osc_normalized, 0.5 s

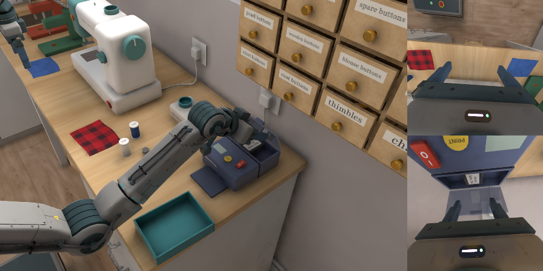R 872 -271 115, 81 0 -59, 0 100 0, 68. L 451 379 195, 0 0 -100, 0 100 0, 110. Camera 349 -729 729, 44 58 -68, 80 -60 0

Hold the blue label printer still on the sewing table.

[0.121, 0.003, 0.008, 0.001, 0.013, 0.001, -0.23, -0.001, 0.001, 0.000, 0.000, 0.000, 0.000, -1.00]
